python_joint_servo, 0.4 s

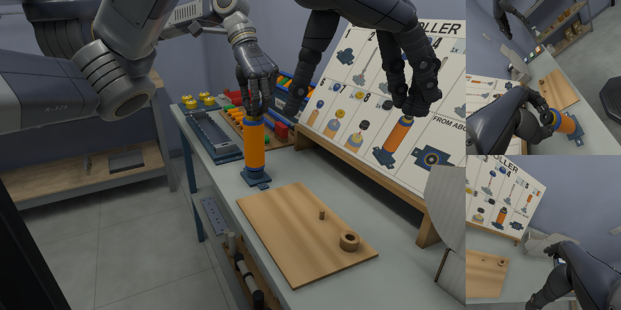R joints -65 82 50 100 -70 -98 -24, 490 -57 307, 0 0 -100, 100 0 0, 96, tips 15 -12 123, 21 106 124, 4 106 125, -13 107 122, -28 104 102. L joints 83 86 -81 105 114 -73 -45, 402 275 192, 0 0 -100, -42 91 0, 30, tips 16 -23 125, 24 -69 125, 6 -69 126, -9 -40 59, -22 -40 53. Torso joints 602. Base. Camera 379 -351 412, -4 88 -48, 100 1 -7
right.servo_j([-1.129, 1.439, 0.874, 1.746, -1.219, -1.703, -0.421])
right.gripper.move(0.096)
right.move_thumb(0.015, -0.012, 0.123)
right.move_index(0.021, 0.106, 0.124)
right.move_middle(0.004, 0.106, 0.125)
right.move_ring(-0.013, 0.107, 0.122)
right.move_little(-0.028, 0.104, 0.102)
left.servo_j([1.443, 1.499, -1.405, 1.833, 1.982, -1.275, -0.779])
left.gripper.move(0.030)
left.move_thumb(0.016, -0.023, 0.125)
left.move_index(0.024, -0.069, 0.125)
left.move_middle(0.006, -0.069, 0.126)
left.move_ring(-0.009, -0.040, 0.059)
left.move_little(-0.022, -0.040, 0.053)
torso.move(0.602)
base.move(0.000, 0.000, 0.000)

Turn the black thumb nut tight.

right.servo_j([-1.125, 1.445, 0.871, 1.741, -1.221, -1.705, -0.421])
left.servo_j([1.579, 1.670, -1.490, 2.130, 1.601, -0.940, 0.167])
left.move_thumb(0.015, -0.024, 0.125)
left.move_ring(-0.009, -0.040, 0.062)
left.move_little(-0.021, -0.039, 0.058)
torso.move(0.599)
